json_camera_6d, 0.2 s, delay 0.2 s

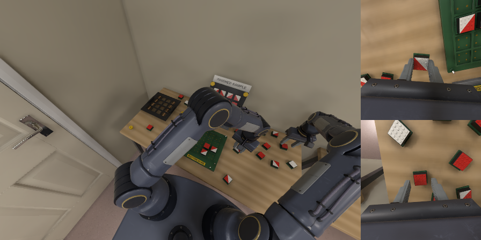R 628 139 741, 1 60 80, -93 -29 22, 46. L 322 157 703, 1 60 80, -65 -60 46, 31. Base. Camera 1546, 0 -60 -80
{"right": {"position": [0.628, 0.139, 0.741], "rotation": [-0.363, 0.743, -0.561, -0.932, -0.286, 0.224], "gripper": 0.046}, "left": {"position": [0.322, 0.157, 0.703], "rotation": [-0.760, 0.521, -0.388, -0.650, -0.602, 0.464], "gripper": 0.031}, "base": [0.000, 0.000, 0.000]}

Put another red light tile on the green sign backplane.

{"right": {"position": [0.628, 0.139, 0.741], "rotation": [-0.363, 0.744, -0.561, -0.932, -0.286, 0.224], "gripper": 0.046}, "left": {"position": [0.222, 0.125, 0.713], "rotation": [-0.661, 0.598, -0.453, -0.750, -0.526, 0.401], "gripper": 0.028}, "base": [0.000, 0.000, 0.000]}
